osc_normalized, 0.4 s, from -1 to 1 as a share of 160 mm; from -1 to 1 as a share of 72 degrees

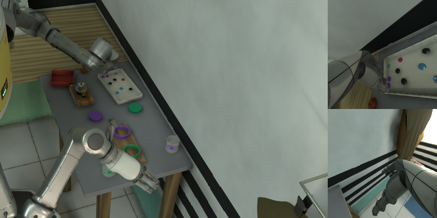R 570 -240 1014, 32 38 -87, 77 -64 0, 104, tips 9 -10 133, 25 112 135, 7 113 135, -11 113 131. L 452 501 836, -22 14 -97, -56 -83 0, 6, tips 17 -34 123, 18 -67 124, 7 -47 80, -11 -43 71. Camera 454 -1177 2162, 12 73 -67, 99 -6 12

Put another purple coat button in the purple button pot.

[0.000, -0.001, 0.000, 0.000, 0.000, 0.000, -1.00, 0.000, 0.000, 0.000, 0.000, 0.000, 0.000, 0.000, 0.000, 0.000, 0.000, 0.000, 0.000, 0.003, -0.011, -0.003, 0.000, 0.000, 0.000, 0.88, 0.000, 0.000, 0.000, 0.000, 0.000, 0.000, 0.000, 0.000, 0.000, 0.000, 0.000, 0.000]
